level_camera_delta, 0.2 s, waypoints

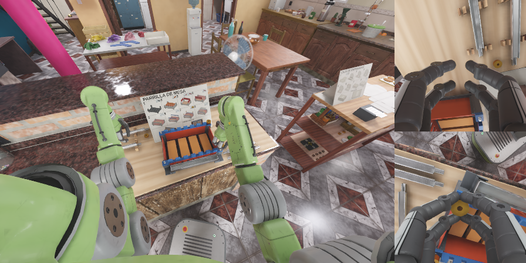R 124 569 369, 1 100 0, -78 1 -62, 0, tips 19 -8 146, 18 7 145, -18 6 145, -18 -7 146. L -385 557 407, 0 100 0, -7 0 100, 13, tips 19 15 146, 18 -15 146, -18 -15 147, -18 15 146. Base. Camera 1669, 0 78 63, 100 0 0

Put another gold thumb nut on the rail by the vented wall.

R500502500500500500500t500505498i500492496m500493496r500508496 L500500499500500500499t500500500i500500501m500501500r500500500 B500500500
